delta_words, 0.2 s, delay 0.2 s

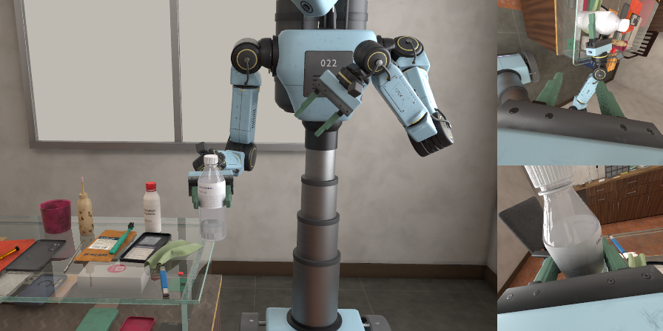R -84 363 1073, 10 19 -98, -99 1 -10, 63. L 147 190 1169, -66 74 9, -73 -67 15, 58. Camera 493, 0 25 97, 100 0 0

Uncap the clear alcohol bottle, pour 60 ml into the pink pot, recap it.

R right 58 down 1 away 41 ccw 10 close 6 L left 33 down 13 away 14 tipnear 7 cw 8 tipright 14
